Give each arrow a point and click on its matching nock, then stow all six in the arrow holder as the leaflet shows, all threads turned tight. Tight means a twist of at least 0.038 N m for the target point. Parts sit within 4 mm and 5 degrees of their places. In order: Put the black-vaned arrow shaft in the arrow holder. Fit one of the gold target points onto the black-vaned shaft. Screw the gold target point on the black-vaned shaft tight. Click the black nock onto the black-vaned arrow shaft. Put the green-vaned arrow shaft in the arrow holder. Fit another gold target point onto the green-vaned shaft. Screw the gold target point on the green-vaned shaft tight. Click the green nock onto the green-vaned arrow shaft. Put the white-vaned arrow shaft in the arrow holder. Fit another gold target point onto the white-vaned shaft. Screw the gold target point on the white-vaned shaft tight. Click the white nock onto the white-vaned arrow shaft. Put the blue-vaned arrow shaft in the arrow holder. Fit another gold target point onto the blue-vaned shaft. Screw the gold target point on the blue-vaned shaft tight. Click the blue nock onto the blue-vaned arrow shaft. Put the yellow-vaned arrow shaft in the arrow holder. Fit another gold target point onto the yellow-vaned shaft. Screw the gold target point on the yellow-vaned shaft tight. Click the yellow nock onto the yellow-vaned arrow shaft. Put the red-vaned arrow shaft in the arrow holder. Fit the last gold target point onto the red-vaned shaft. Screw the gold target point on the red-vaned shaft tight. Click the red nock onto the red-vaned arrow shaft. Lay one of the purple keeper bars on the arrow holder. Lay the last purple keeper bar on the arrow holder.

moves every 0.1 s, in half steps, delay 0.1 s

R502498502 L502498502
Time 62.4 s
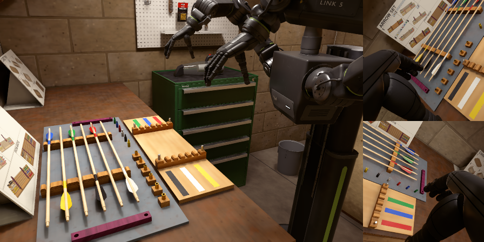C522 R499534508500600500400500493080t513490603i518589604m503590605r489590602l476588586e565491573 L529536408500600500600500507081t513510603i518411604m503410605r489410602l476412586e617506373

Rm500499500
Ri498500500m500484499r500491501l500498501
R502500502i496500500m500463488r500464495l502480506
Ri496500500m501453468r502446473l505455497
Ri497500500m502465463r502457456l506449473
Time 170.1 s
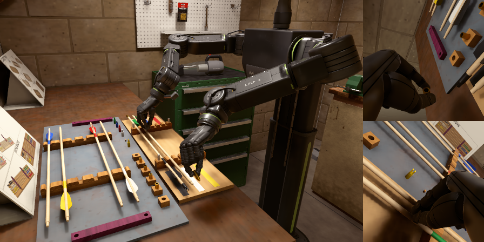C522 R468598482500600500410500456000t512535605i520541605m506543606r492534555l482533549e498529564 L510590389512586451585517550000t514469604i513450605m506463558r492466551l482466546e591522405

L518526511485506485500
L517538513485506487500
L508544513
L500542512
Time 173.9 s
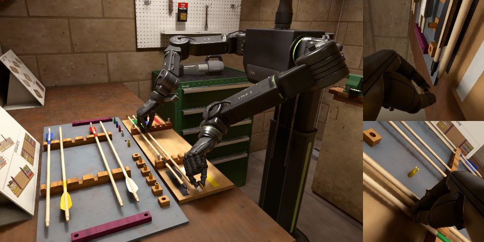C522 R468601481499600499410499456000t511536605i521541605m505544606r492534552l482533547e498532563 L514600392519576438589513543000t514469604i513450605m506463558r492466551l482466546e585527408

L493506503
R501534504 L491512506
L489514506
L491514504
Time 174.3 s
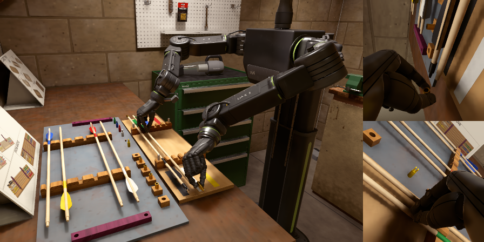C522 R468601481499600499410499456000t512536605i521541605m505544606r492534552l482533547e498532563 L513601393519576438589513543000t514469604i513450605m506463558r492466551l482466546e584527408

L493510503
hold
hold
hold
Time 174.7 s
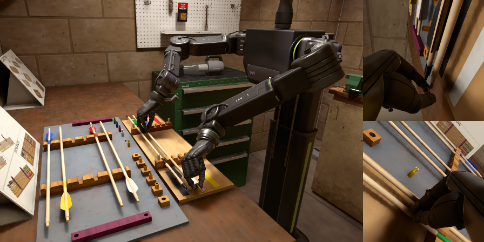C522 R468601481499600499410499456000t512536605i521541605m505544606r492534552l482533547e498532563 L512602393519576438589513543000t514469604i513450605m506463558r492466551l482466546e583528409

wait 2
L496502499
L493502497
hold
L493502497
hold
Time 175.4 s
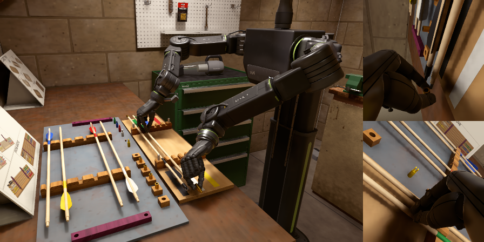C522 R468601481499600499410499456000t512536605i521541605m505544606r492534552l482533547e498532563 L512602393519576438589513543000t514469604i513450605m506463558r492466551l482466546e583528409

hold
L496502501
hold
L494504501
L492508501498500498500
L490512502e483500509
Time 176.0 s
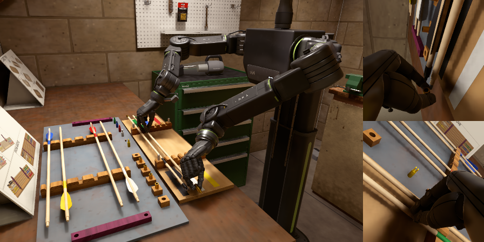C522 R468601481499600499410499456000t512536605i521541605m505544606r492534552l482533547e498532563 L512602393519576438589513543000t514469604i513450605m506463558r492466551l482466546e582529409

L488514502495500497500e480502512
L489510504
L491508506
L493504505
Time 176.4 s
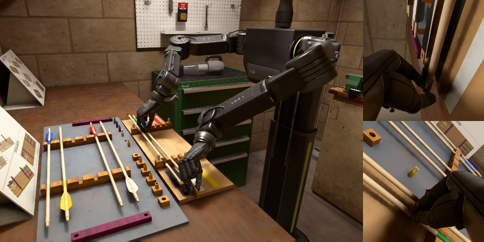C522 R468601481499600499410499457000t512536605i521541605m505544606r492534552l482533547e498532563 L510604393520574436589513543000t514469604i513450605m506463558r492466551l482466546e580529410

L495502507
L495500507
L495500507
L495500507
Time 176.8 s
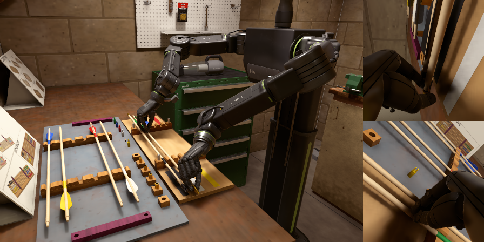C522 R468601481499600499410499457000t512536605i521541605m505544606r492534552l482533547e498532563 L510604395520574436589513543000t514469604i513450605m506463558r492466551l482466546e579529411

L497500507
L497500507
L497498507
L495498505
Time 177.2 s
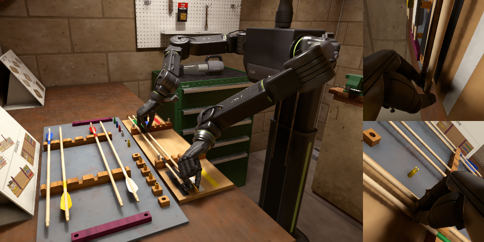C522 R468601481499600499410499457000t512536605i521541605m505544606r492534552l482533547e498532563 L510604396520574436589513543000t514469604i513450605m506463558r492466551l482466546e579529411

L493498505
hold
hold
hold
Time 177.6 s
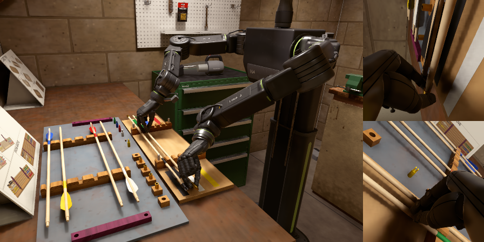C522 R468601481499600499410499457000t512536605i521541605m505544606r492534552l482533547e498532563 L510603396520574436589513543000t514468604i513450605m506463558r492466551l482466546e579529411

hold
L496502503
L495502505
L493502507
hold
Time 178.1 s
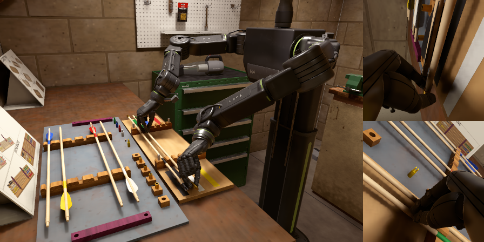C522 R468601481499600499410499457000t512536605i521541605m505544606r492534552l482533547e498532563 L510603397520574436589513543000t514468604i513450605m506463558r492466551l482466546e578529411

hold
L496500503
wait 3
L498502500t500498499i500502499
L498502502t499500500i500501500
Lt500501500i500499500
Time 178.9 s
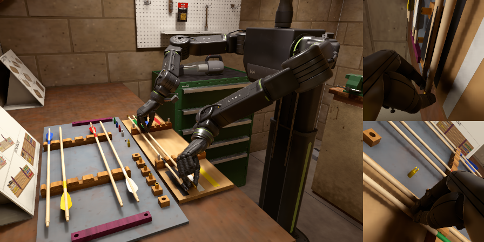C522 R468601481500600499410499457000t512536605i521541605m505544606r492534552l482533547e498532563 L509603398520574436589513543000t514468604i513449605m506463558r492466551l482466546e578529412

Lt500502500i500498500
hold
hold
hold
L498500498
